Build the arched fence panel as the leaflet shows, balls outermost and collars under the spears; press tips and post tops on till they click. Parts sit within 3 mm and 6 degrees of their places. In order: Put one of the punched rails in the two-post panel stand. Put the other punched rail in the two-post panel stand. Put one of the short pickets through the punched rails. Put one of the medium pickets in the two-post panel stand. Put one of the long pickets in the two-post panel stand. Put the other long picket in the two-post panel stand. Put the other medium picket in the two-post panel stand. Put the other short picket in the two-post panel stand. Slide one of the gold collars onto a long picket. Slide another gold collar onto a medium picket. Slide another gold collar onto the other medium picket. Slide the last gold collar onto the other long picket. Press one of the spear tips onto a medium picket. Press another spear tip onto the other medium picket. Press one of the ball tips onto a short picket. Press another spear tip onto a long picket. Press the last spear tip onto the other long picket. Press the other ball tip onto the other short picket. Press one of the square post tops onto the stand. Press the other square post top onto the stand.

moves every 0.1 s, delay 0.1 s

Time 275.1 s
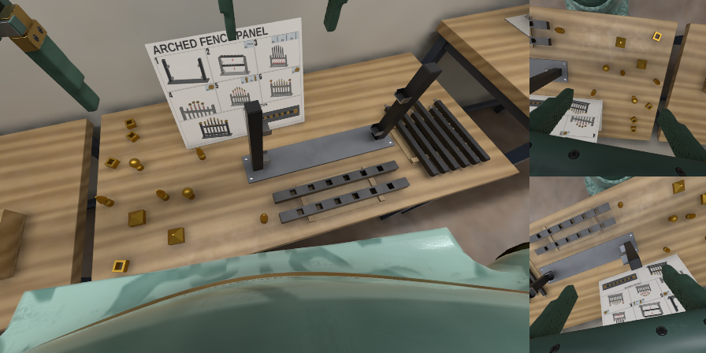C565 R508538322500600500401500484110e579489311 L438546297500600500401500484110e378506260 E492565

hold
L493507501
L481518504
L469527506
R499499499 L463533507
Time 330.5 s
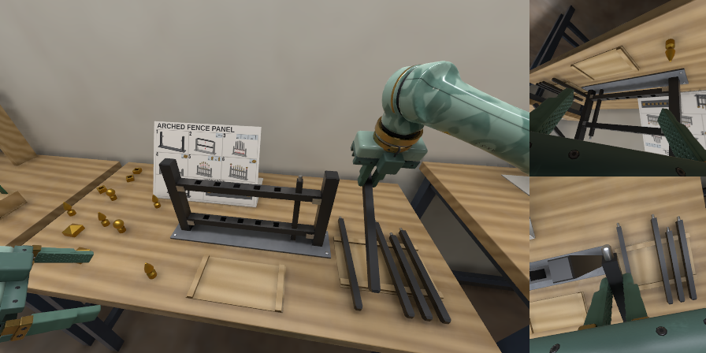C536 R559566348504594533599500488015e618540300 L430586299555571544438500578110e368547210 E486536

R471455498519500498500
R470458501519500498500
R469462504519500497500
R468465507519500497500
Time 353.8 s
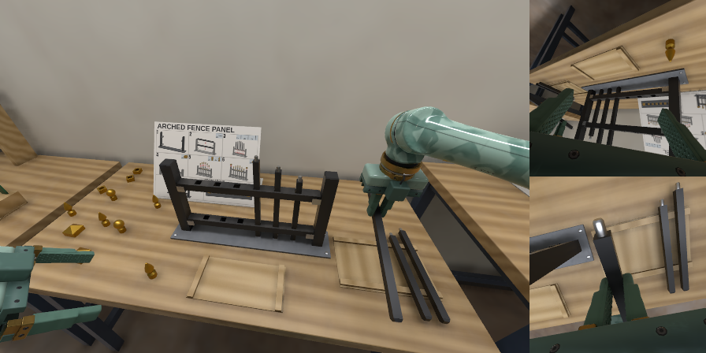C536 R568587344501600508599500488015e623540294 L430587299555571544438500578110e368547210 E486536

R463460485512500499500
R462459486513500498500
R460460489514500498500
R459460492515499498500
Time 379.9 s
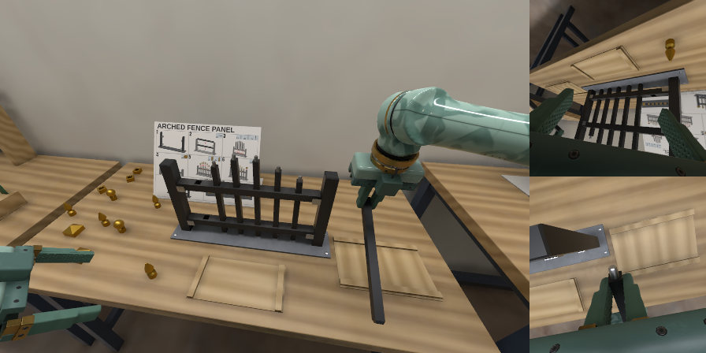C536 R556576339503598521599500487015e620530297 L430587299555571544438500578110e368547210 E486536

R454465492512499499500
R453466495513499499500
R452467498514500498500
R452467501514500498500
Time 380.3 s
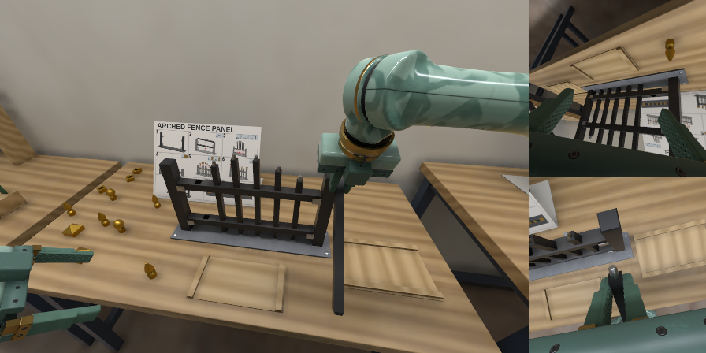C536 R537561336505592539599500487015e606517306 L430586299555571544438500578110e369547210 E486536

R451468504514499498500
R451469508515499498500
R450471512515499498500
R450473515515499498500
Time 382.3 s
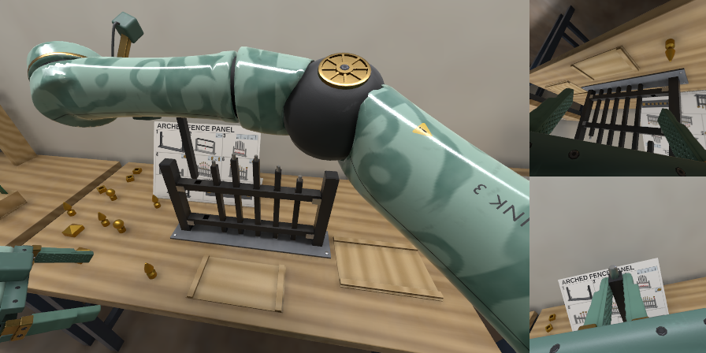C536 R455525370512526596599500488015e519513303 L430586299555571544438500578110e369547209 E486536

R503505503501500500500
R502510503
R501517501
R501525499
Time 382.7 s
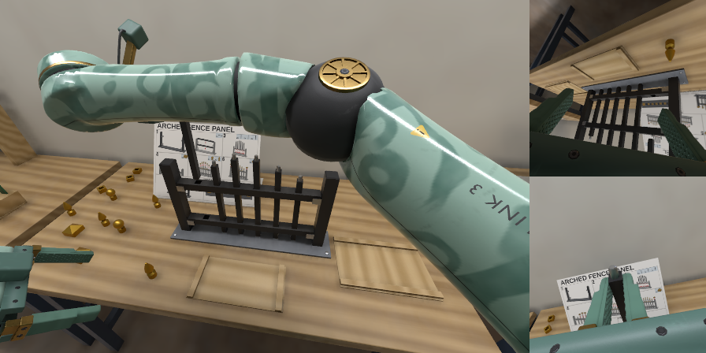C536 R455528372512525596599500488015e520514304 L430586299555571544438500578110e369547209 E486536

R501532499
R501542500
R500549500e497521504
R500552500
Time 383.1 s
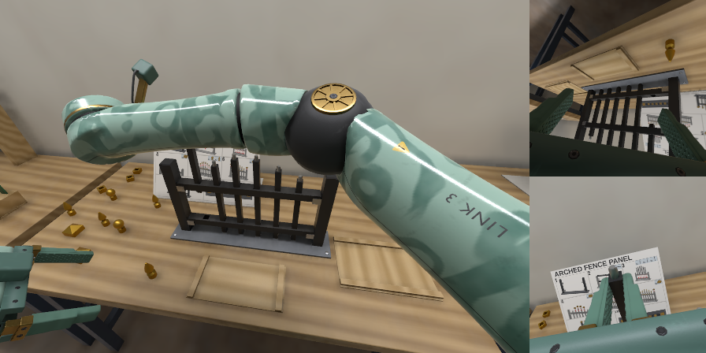C536 R456542372512525596599500488015e520521307 L430586299555571544438500578110e369547210 E486536

R501550499
R501543499
R501534499
R501529499
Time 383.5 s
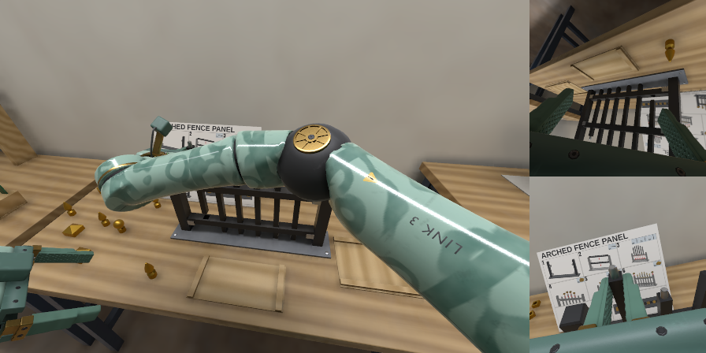C536 R456563372512525596599500488015e518531308 L430587299555571544438500578110e369547210 E486536

R501528499
R500528500
R500526499e498522498
R501516499
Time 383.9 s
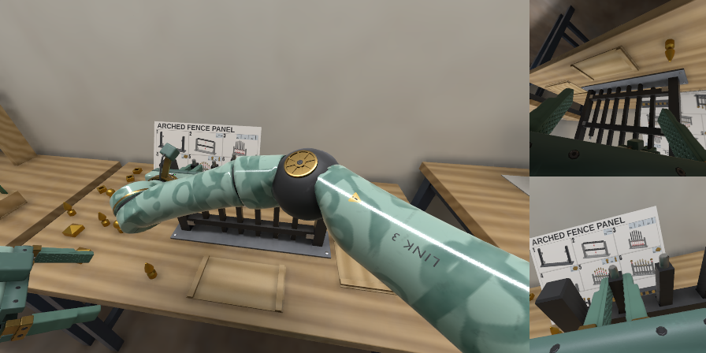C536 R456575372512525596599500487015e517539307 L430587299555571544438500578110e369547210 E486536

hold
hold
hold
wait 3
R501499499
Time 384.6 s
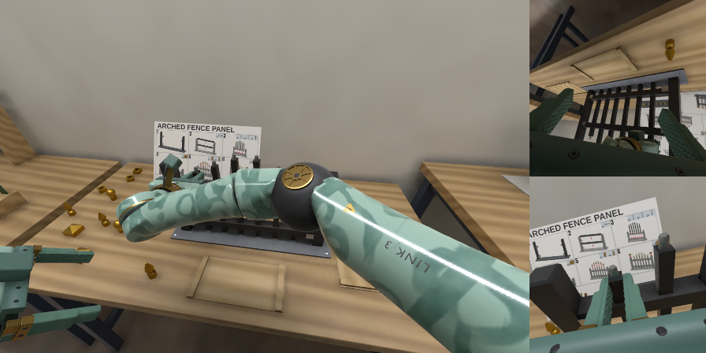C536 R456580372512525596599500488015e517543307 L430587299555571544438500578110e369547210 E486536

hold
hold
R501499499500500500513
hold
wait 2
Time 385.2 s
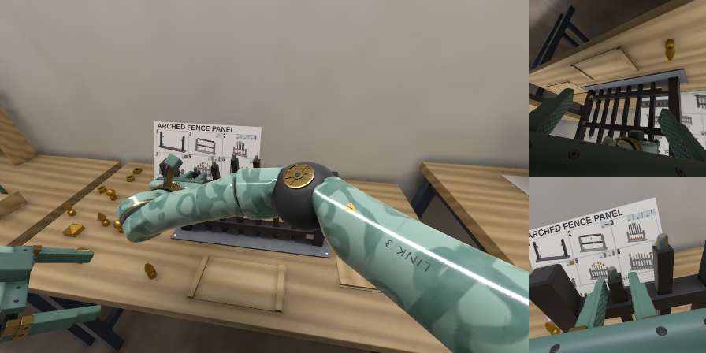C536 R456580372512525596599500488028e517543307 L430587299555571544438500578110e369547210 E486536

hold
hold
E508501
E530504
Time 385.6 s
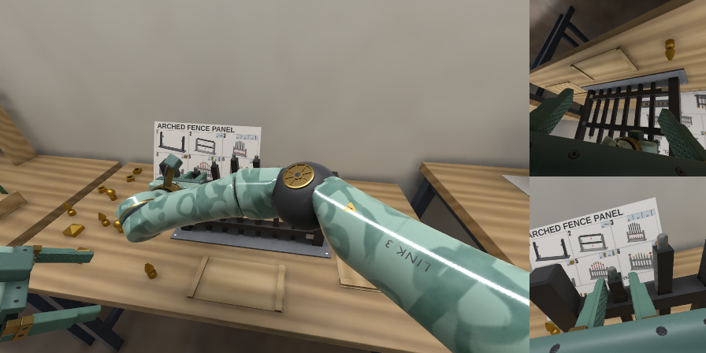C536 R456580372512525596599500488028e517543307 L430587299555571544438500578110e369547210 E486536

E563510
E597516
E621520
E632522
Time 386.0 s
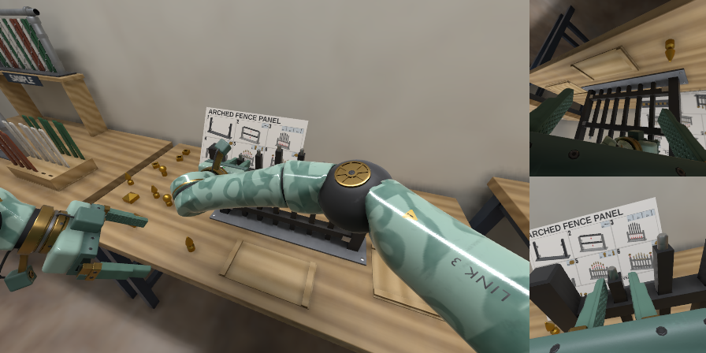C538 R495579380537525589592500461028e537542302 L451586317565571527461500592110e368547247 E501538

E626521
E604517
E569512
hold
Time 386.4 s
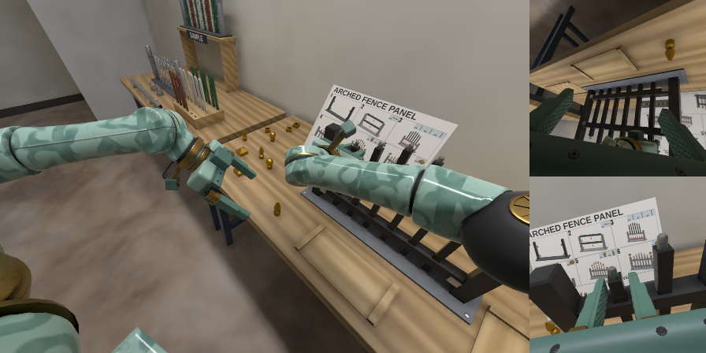C543 R568578367576525560562500421028e566541278 L499584334570571492511500599110e392545313 E531543

hold
hold
hold
hold
hold
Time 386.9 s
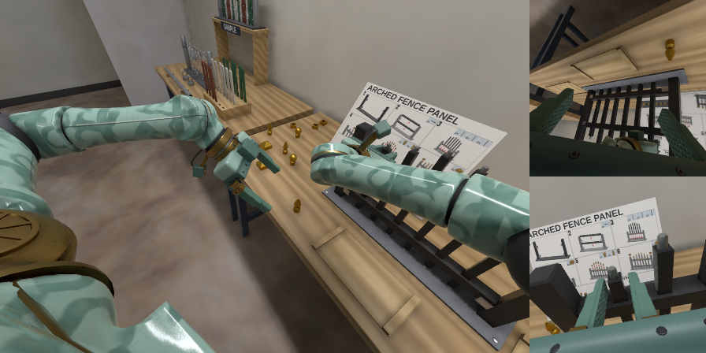C544 R579577361581525553555500416028e570540273 L507584334569571486519500598110e399545322 E535544

R489494491 L500499499500500500460
R480488481498499501500 L499500501500500501460
R487479471495497505500 L492504508502502503460
R502472464492495508500 L484509517505504507476
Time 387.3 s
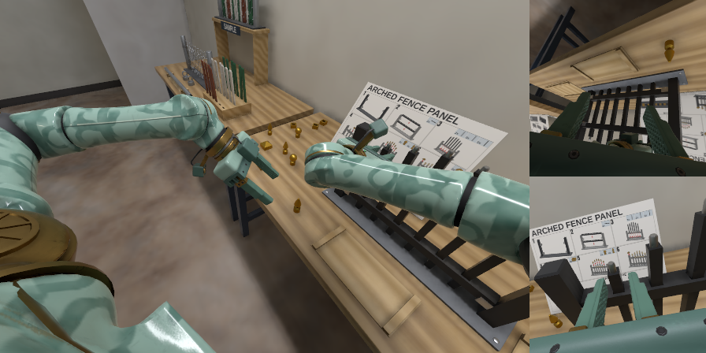C544 R574574356580528554556499417028e572539272 L507584334569571486520500598057e399545322 E535544

R515470459491494510500 L477513525507506510500
R521472457491494510500e551466468 L474514530508507511500
R524476456491495509500e547471464 L472516532508507512500
R525479455492496508500 L471516533509507513500
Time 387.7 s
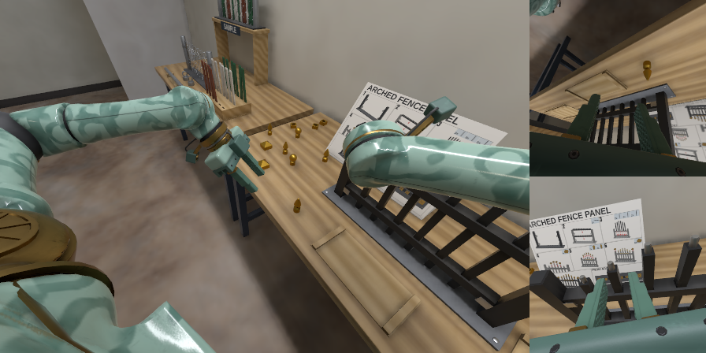C544 R580563339569545556564497423028e592526262 L496590345557581488529494596046e399545322 E535544

R526481454493497507500 L471516533509507513500
R527482453493497506500 L472515532509507512500
R527484452493497506500 L474513528508506511500
R526485451493497506500 L479511524506505510500
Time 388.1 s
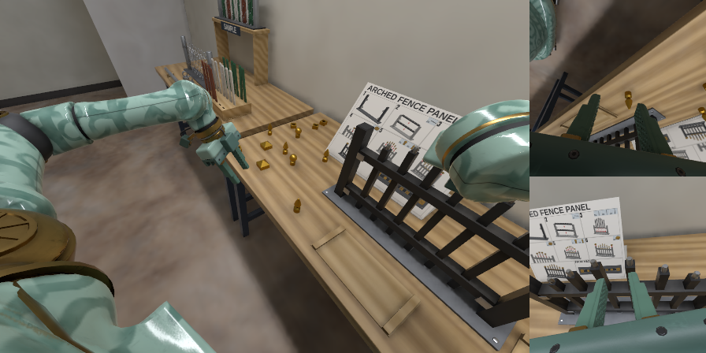C544 R591555320561556555569496428028e610518245 L484597359541591493540489591046e401546324 E535544

R526486451494497506500 L488506514504503506500
R527487451494497506500 L495502505
R527488450494497506500
R527488450494497506500
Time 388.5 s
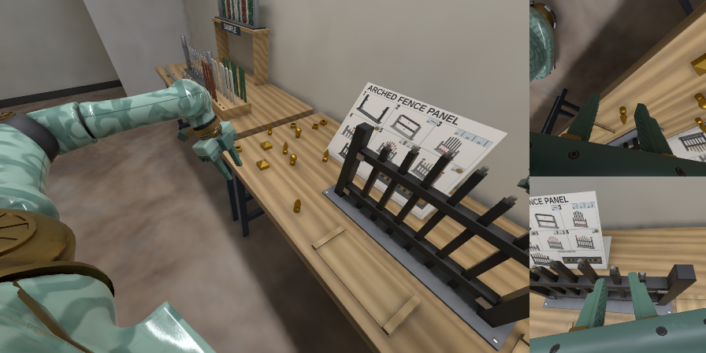C544 R602550300553566553573496432028e623516222 L480599364534594495544488589046e402547325 E535544

R527489450495497505500
R527490450495497505500
R528490450495498505500
R527491450494498505500
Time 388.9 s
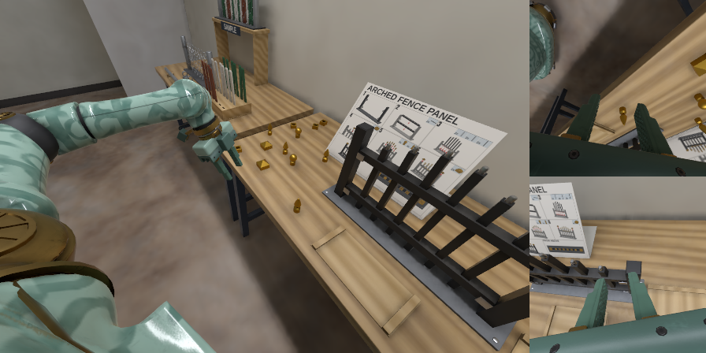C544 R614546279546573551577497436028e628520196 L480599364534594495544488589046e402547325 E535544

R527492449495497505500
R527492449495497505500
R528493449495498505500
R528493450495498505500
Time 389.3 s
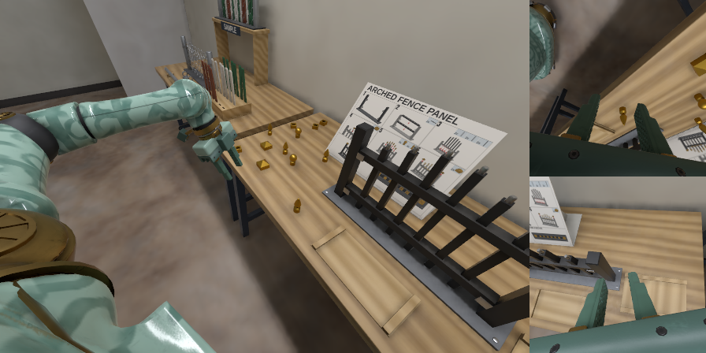C544 R625542259538579547579498439028e625527172 L480599364534594495544488589046e402547325 E535544

R527493449495497504500
R527493450495497504500
R524494454496498504500
R520496461497498504500
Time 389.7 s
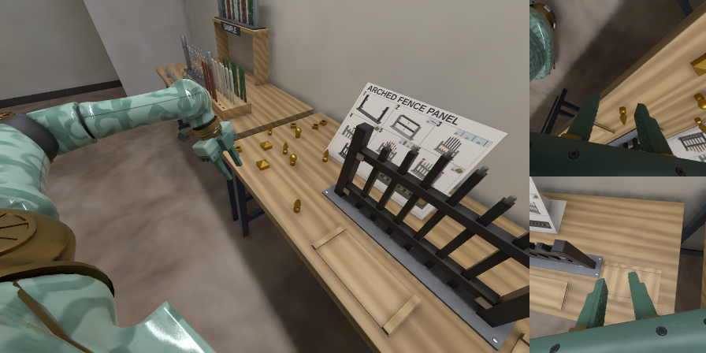C544 R637540238531585543582499443028e619533156 L480599364534594495544488589046e402547325 E535544

R512497476498499502500
R505499491
L500500500
hold
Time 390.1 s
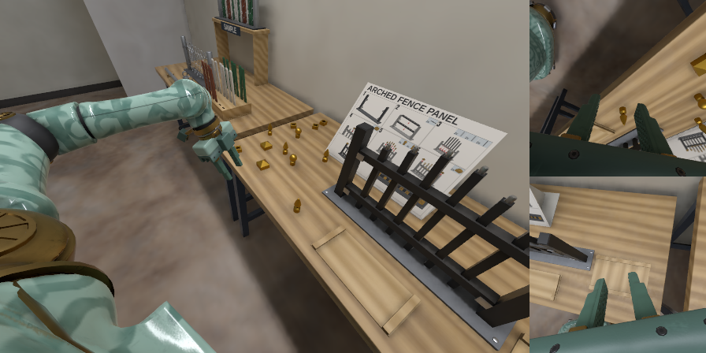C544 R641539230528586542583500444028e615536151 L480599364534594495544488589046e402547325 E535544

hold
hold
B500501499
B500506494
B500513486
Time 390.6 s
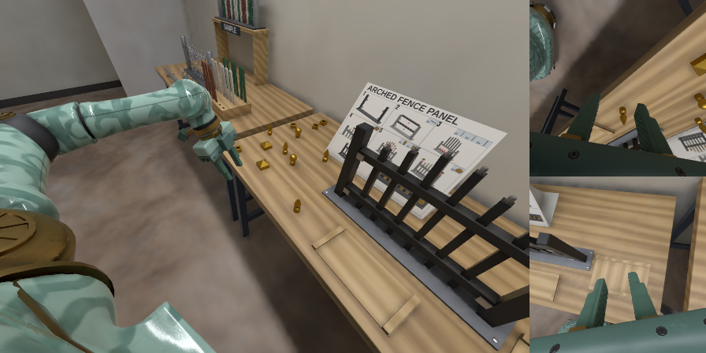C544 R641539230529586542583500444028e615536151 L480599364534594495544488589046e402547325 E535544

B500520478
B500526471
B501533465
B501539458
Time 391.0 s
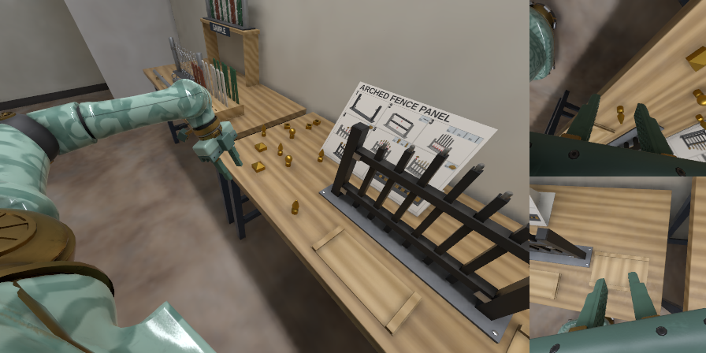C544 R641539230529586542583500444028e615536151 L480599364534594496544488589046e402547325 E535544

B502545452
B502549447
B502554442
B503557438
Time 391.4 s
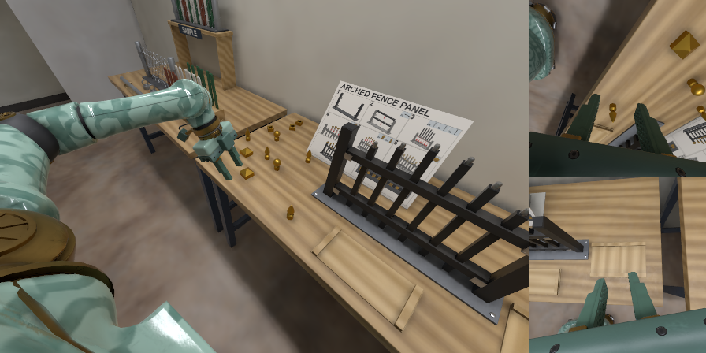C544 R641539230529586542583500444028e615536151 L480599364534594496544488589046e402547325 E535544

B504560435
B503562433
B503564431
B504564431
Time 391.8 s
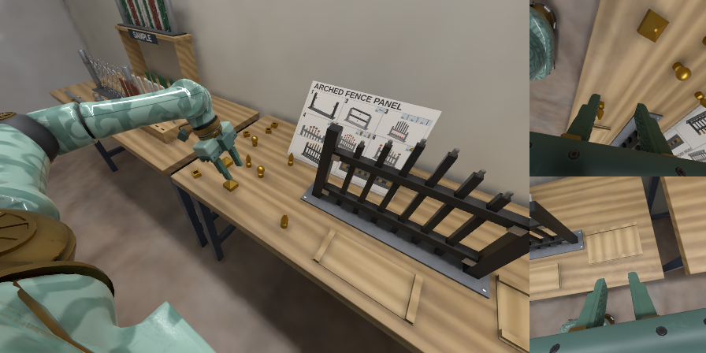C544 R641539230529586542583500444028e615536151 L480599364534594495544488589046e402547325 E535544

B504564431
B503563432
B503561434
B503558437
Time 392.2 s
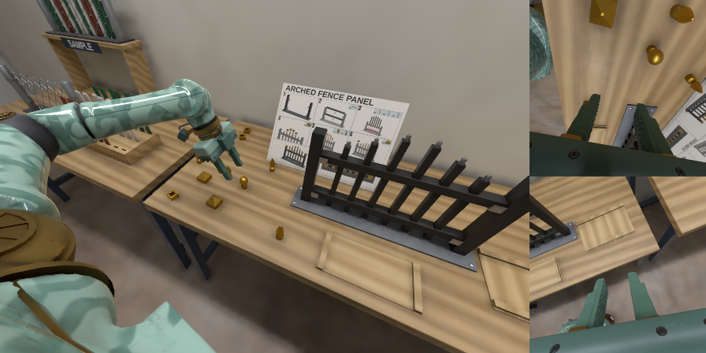C544 R641539230529586542583500444028e615536151 L480599364534594495544488589046e402547325 E535544

B503555441
B502551446
B502546451
B501541456
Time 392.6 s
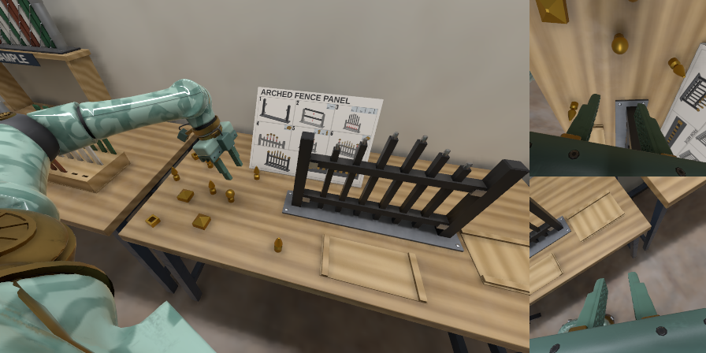C544 R641539230529586542583500444028e616536151 L480599364534594495544488589046e402547325 E535544

B501535462
B501529469
B501522476
B500515483
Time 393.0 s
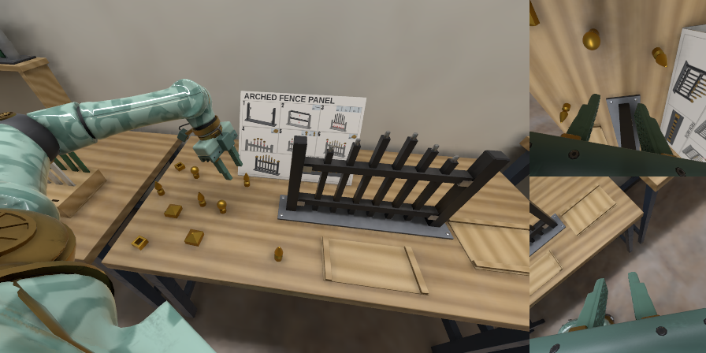C544 R641539230529586542583500444028e616536151 L480599364534594495544488589046e402547325 E535544

B500508491
hold
hold
hold
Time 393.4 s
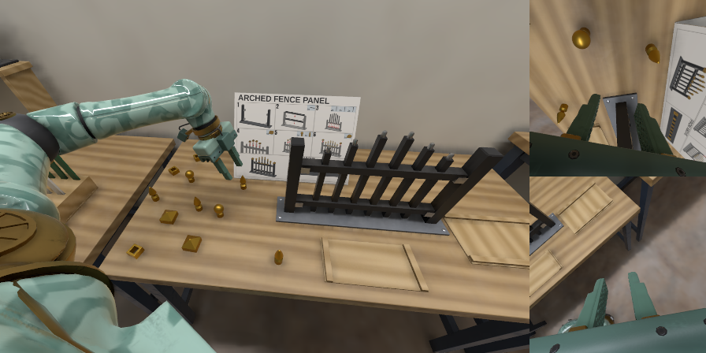C544 R641539230529586542583500444028e616536151 L480599364534594495544488589046e402547325 E535544

hold
L490505511503502504500
L481510522506505508500
L474513530507507511500
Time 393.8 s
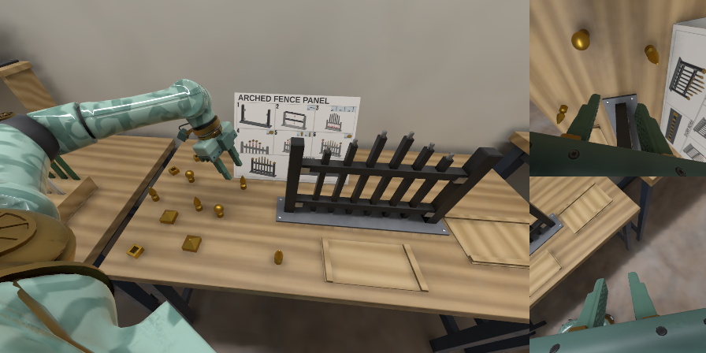C544 R641539230529586542583500444028e615536151 L478600366532595497545488588046e402547325 E535544

L471515534509508512500
L469516536510508513500
L469516537510508514500
L468515537510508514500
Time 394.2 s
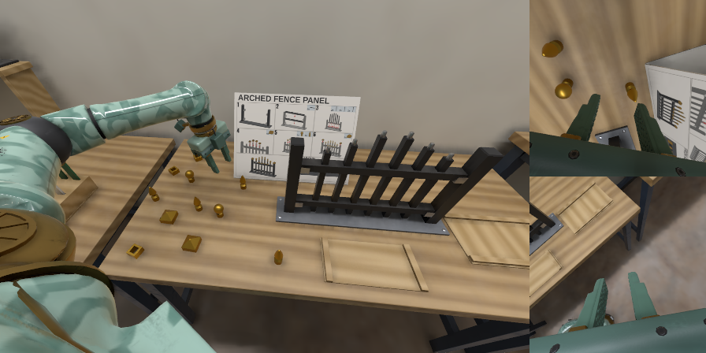C544 R641539230529586542583500444028e615536151 L467606379516599505557487581046e405549327 E535544

L469515537510508513500
L469514537510508513500
L469514538510508514500
L469514538510508514500
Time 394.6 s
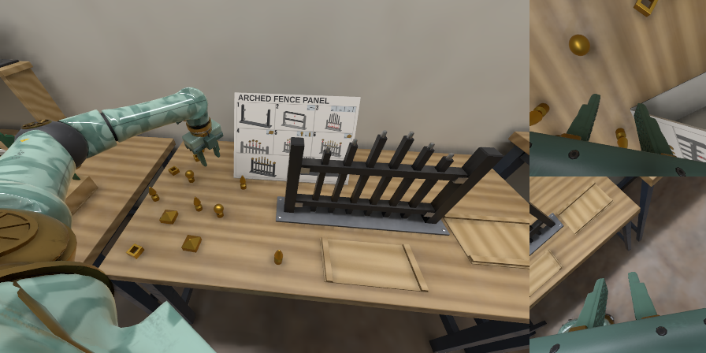C544 R641539230529586542583500444028e615536151 L453613395498599516569489572046e410553329 E535544

L469514538510508514500
L469514537510508513500
L470513537511508513500
L473512534510508512500
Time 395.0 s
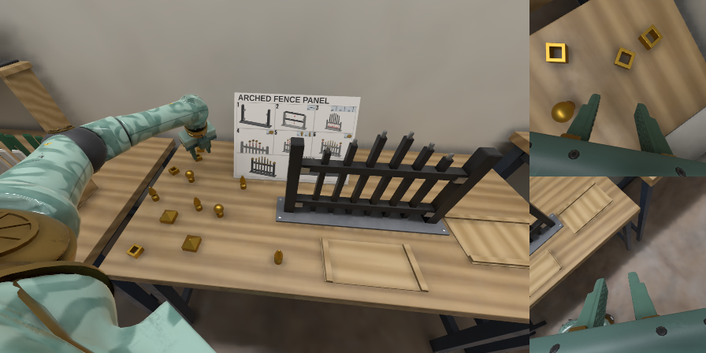C544 R641539230529586542583500444028e615536151 L440619410482594530578496562046e415557332 E535544

L478509528508507510500
L487505516505504506500
L495501506
L499499501502500501500
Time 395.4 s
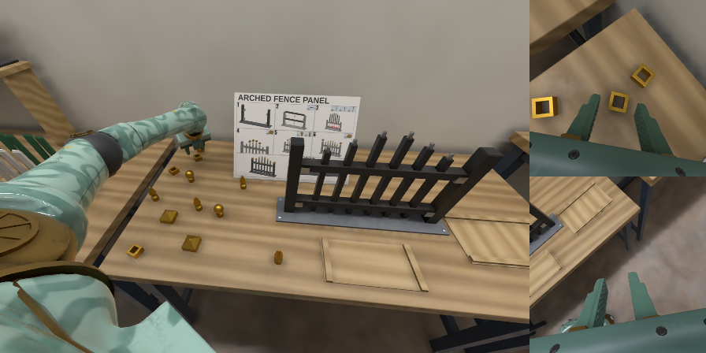C544 R641539230529586542583500444028e615536151 L431623421473587540584501554046e420560333 E535544

hold
hold
hold
hold
hold
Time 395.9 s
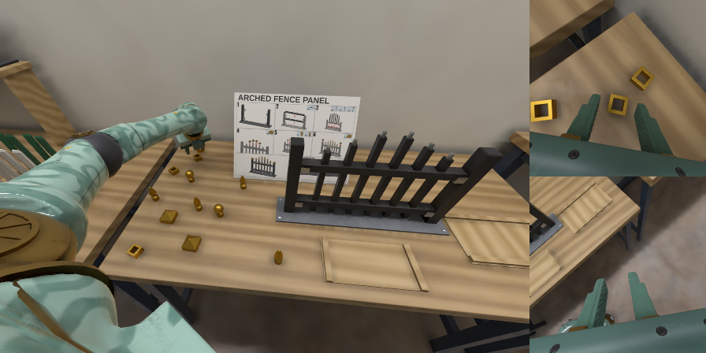C544 R641539230529586542583500444028e615536151 L431623422472586542584501554046e420560333 E535544

L500500501
hold
hold
hold
L500510502500501500500
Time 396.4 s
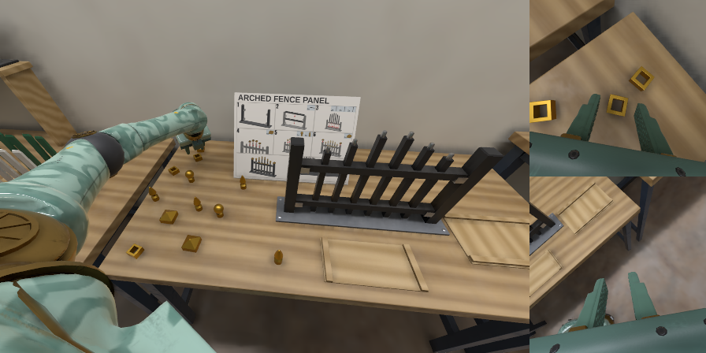C544 R641539230529586542583500444028e615536151 L431623422472586542584501554046e421560333 E535544

L500521505
L500526504500501500500
L500522502
L500512500
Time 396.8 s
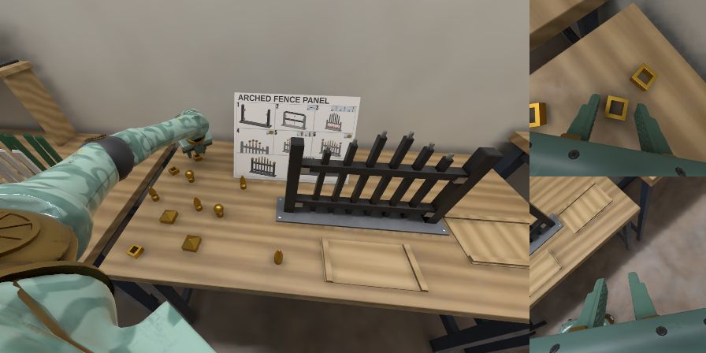C544 R641539230529586542583500444028e615536151 L431630424472587542585501553046e425563334 E535544

L500504499
hold
hold
L500499500500500500460
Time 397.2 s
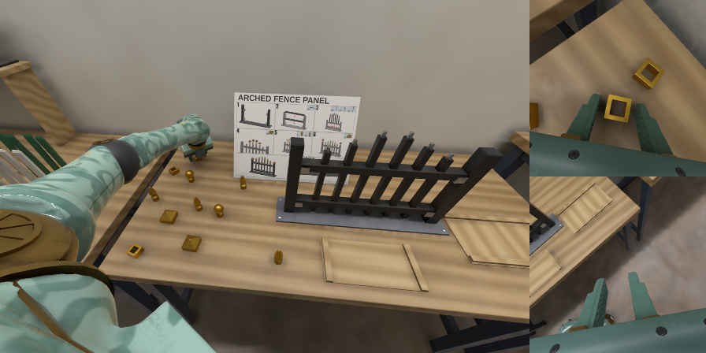C544 R641539230529586542583500444028e615536151 L431634424473586542585501553046e427565334 E535544

L500499500500500500460
L500499500500500500460
L499500500500500500490
L500497500500500500490
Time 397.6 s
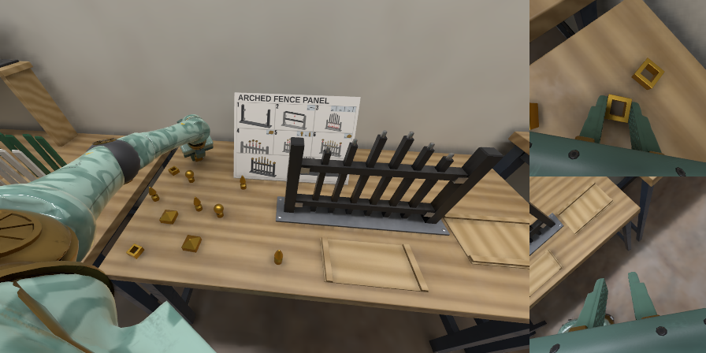C544 R641539230529586542583500444028e615536151 L431633424473586542585501553028e427565334 E535544

L500485500500500500490
L500471500e487485501
L499464499e486482501
L499466499
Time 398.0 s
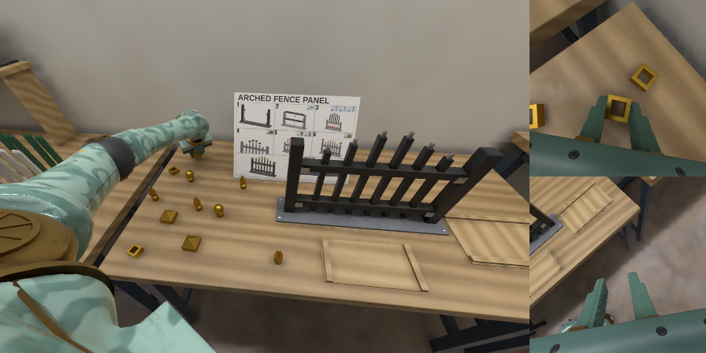C544 R641539230529586542583500444028e615536151 L431628424472586542585501553028e424562334 E535544

L500479500
L500493500
L500499500
hold
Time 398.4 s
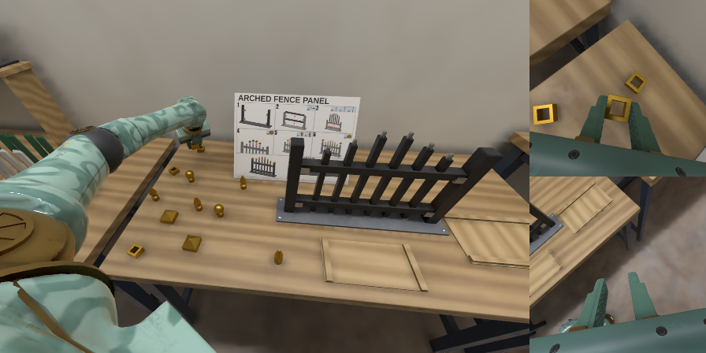C544 R641539231529586542583500444028e615536151 L431619424473586542585501553028e421558334 E535544

L502498499
L513491493500502500500
L526483485500504500500
L535477479500505500500
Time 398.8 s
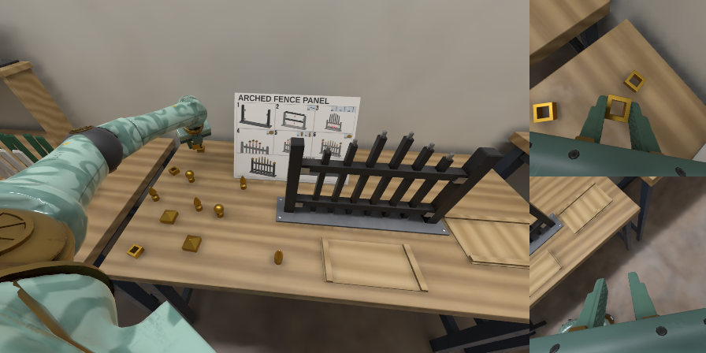C544 R642539230529586542583500444028e615536151 L433617423473586542585501552028e420558334 E535544

L540475476499506500500
L543474475499506500500
L543473475499506500500
L543473475500506499500
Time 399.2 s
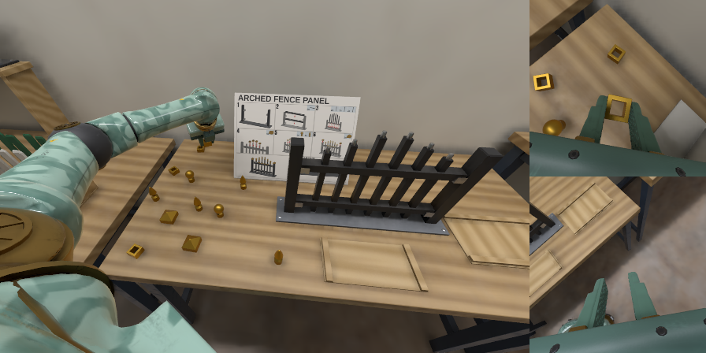C544 R642539231529586542583500444028e615536151 L449608414476586545589501545028e417555333 E535544

L543473475500506499500
L543474475499506500500
L544473475499506500500
L544473475499506500500e520492510
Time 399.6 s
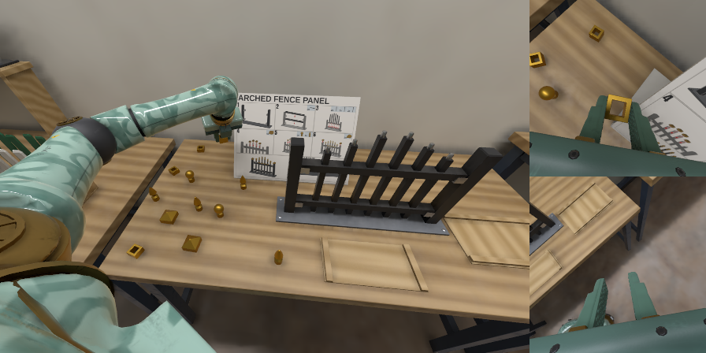C544 R642539231529586542583500444028e615536151 L467596404481586547593500537028e420553335 E535544

L544473475500506500500
L543473475500506500500
L544473475500506500500
L544473475499506500500
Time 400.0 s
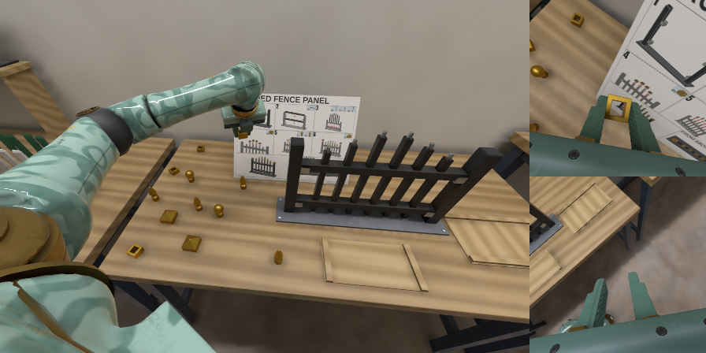C544 R641539230529586542583500444028e615536151 L486585393485586548596500529028e429550339 E535544

L543473474499506500500
L543473475500506500500
L543474475500506500500
L543474475500506500500
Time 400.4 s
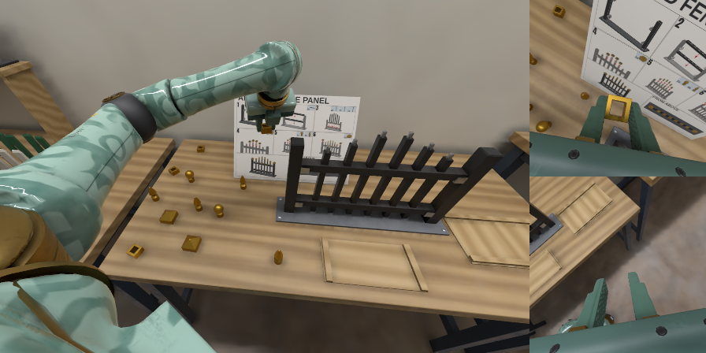C544 R641539230529586542583500444028e615536151 L504574383489587549598501520028e442545343 E535544

L543474474500506500500
L543476474500506500500
L544478474500506500500
L545480473500507500500
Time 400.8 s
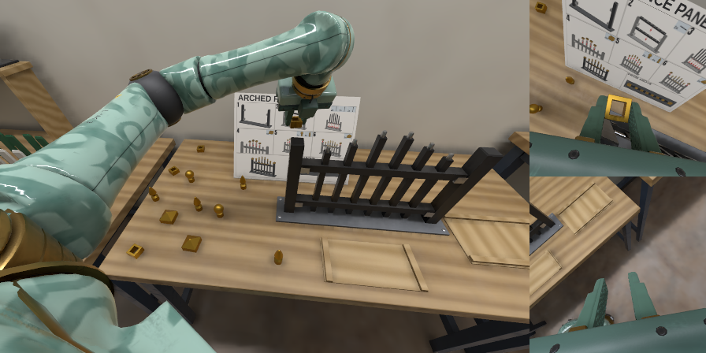C544 R641539230529586542583500444028e615536151 L523564373493587550599501512028e457535343 E535544

L545482472500507499500
L546485472500506499500e542489488
L547488472500506500500e543494485
L547493472500507500500
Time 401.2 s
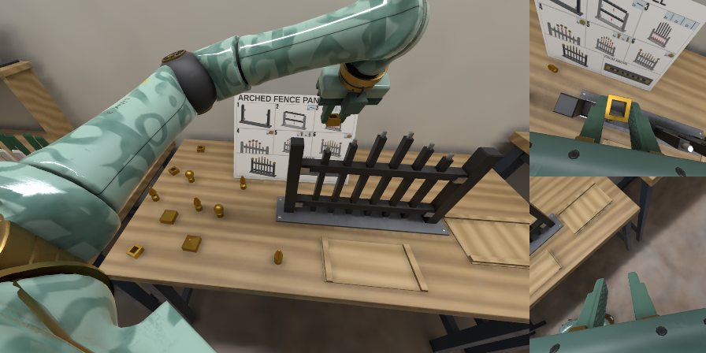C544 R641539230529586542583500444028e615536151 L542556362498587550600501503028e475528340 E535544

L546496472500507499500
L542499475500506499500
L535501479501505499500
L520502488
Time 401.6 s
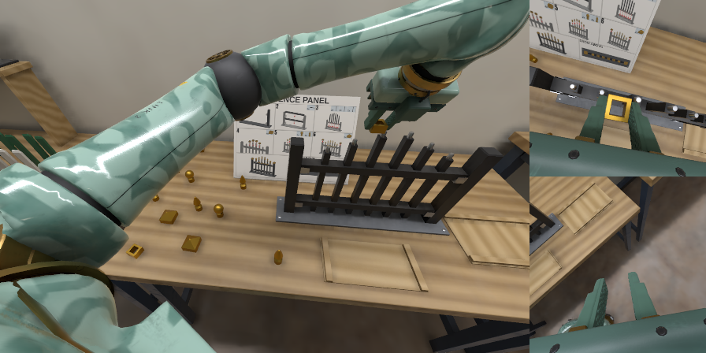C544 R641539230529586542583500444028e615536151 L562554351502587549600501494028e492527332 E535544

L506500496
L499500500
hold
hold
